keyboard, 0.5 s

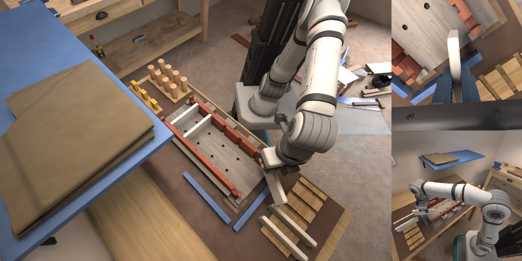R 223 532 167, 0 100 -2, 98 1 18, 11. Base. Camera 683, -1 87 49, 100 1 0

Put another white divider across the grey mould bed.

> a50 r13 w55 e20 x11
